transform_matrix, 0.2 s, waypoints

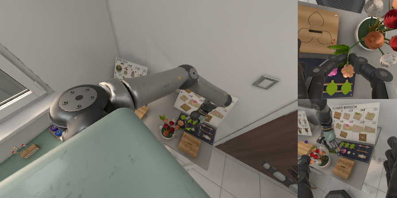R 474 -237 442, 55 71 -44, 68 -69 -25, 126, tips 0 -75 145, 23 74 147, 0 74 147, -23 74 147. L 509 87 173, -41 6 -91, -31 93 20, 0, tips 0 9 145, 23 -82 144, 0 -6 147, -23 -82 144. Base. Head 49 52. Camera 104 54 866, 40 47 -79, 76 -65 0
right matrix: 0.478 0.683 0.553 0.474 0.166 -0.688 0.707 -0.237 0.863 -0.246 -0.442 0.442; gripper: 0.126; thumb: 0.000 -0.075 0.145; index: 0.023 0.074 0.147; middle: 0.000 0.074 0.147; ring: -0.023 0.074 0.147
left matrix: -0.857 -0.312 -0.411 0.509 -0.366 0.929 0.059 0.087 0.363 0.201 -0.910 0.173; gripper: 0.000; thumb: 0.000 0.009 0.145; index: 0.023 -0.082 0.144; middle: 0.000 -0.006 0.147; ring: -0.023 -0.082 0.144
base: 0.000 0.000 0.000
head: 0.857 0.908

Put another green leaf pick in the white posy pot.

right matrix: 0.477 0.683 0.553 0.474 0.166 -0.688 0.706 -0.237 0.863 -0.244 -0.442 0.442
left matrix: -0.857 -0.311 -0.411 0.508 -0.366 0.929 0.059 0.089 0.363 0.200 -0.910 0.175; thumb: 0.000 -0.001 0.140; middle: 0.000 0.011 0.139; ring: -0.023 -0.081 0.144
head: 0.855 0.906
